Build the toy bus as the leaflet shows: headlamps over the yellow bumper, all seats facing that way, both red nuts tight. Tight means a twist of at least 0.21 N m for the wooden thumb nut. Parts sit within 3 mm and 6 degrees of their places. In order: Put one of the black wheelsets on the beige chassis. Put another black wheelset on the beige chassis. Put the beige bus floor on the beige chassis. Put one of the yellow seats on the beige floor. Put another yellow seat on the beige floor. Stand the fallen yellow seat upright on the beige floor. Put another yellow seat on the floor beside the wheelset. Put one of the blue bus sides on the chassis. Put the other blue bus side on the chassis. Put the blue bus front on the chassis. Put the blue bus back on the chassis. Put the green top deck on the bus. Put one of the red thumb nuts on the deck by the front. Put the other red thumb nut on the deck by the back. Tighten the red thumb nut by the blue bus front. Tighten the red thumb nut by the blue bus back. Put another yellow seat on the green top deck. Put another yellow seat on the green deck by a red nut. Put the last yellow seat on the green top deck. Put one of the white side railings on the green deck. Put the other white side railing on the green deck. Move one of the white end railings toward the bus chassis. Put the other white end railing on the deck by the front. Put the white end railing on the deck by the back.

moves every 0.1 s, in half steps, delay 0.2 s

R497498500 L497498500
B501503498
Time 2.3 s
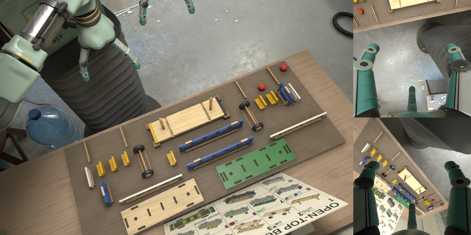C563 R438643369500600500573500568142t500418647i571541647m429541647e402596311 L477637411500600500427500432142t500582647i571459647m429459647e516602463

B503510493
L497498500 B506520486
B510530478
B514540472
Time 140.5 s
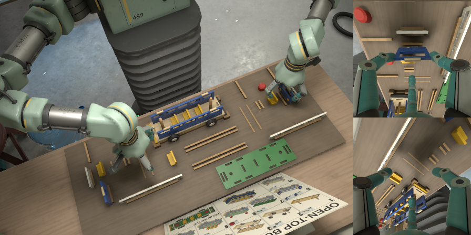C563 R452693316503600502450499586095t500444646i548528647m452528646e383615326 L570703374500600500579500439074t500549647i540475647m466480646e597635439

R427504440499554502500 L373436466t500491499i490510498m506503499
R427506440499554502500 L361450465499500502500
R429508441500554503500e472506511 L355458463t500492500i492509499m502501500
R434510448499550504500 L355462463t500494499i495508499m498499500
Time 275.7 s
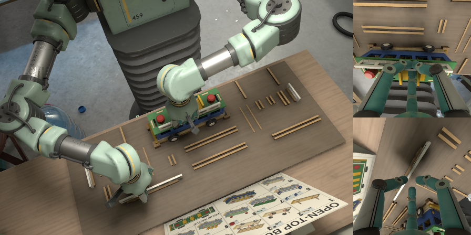C563 R453704295500600500463500593018t500482645i514508644m486508644e389637324 L487693346502600507441507419001t500506646i506497645m489493647e547619373

Ri503502501
R500500503 Lt500490494i487507491m515509491
R500514503 Lt500497498i495502497m505503497
R500532503500498500500m499500500 Lt500501500i501500500m499500500
R500548503 Lt500502500i502499500m498499500
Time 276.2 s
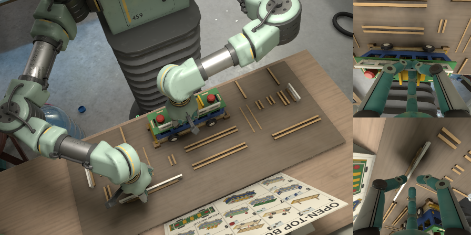C563 R453704295500600500463500593025t500479647i517510646m483510647e389637324 L487693346502600507441507419001t500507646i506497645m489493647e547619373

R500554503 L500500503t500503500i503498500m498498500
R500548503 Lt500503500i503498500m497498500
R502536504 Lt500510500i509494501m492495500
R502520504 Lt500510500i509494501m494497500
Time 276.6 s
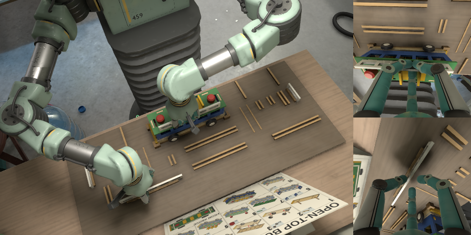C563 R453710295500600500462500592026t500479647i518511646m482510647e390640325 L487694346502600507441507419007t500510646i508497645m486492647e547619373

Lm498499500
hold
Lm501501500
hold
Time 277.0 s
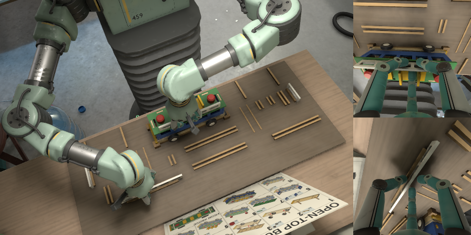C563 R453715295500600500462500592026t500479647i518511646m482510647e390643325 L487694346502600507441507419025t500520646i517491646m481488647e547619373

hold
Rt500505500i497498500m505497500 L502480504t500509500i508495500m493496500
L506460505t500517500i515491500m485492500
Rt500506500i496498501m505497500 L528434513500496500500t500524500i521487500m479488500
Rt500505500i496498501m505497500 L556422522499492502500t500526500i523486500m476487500
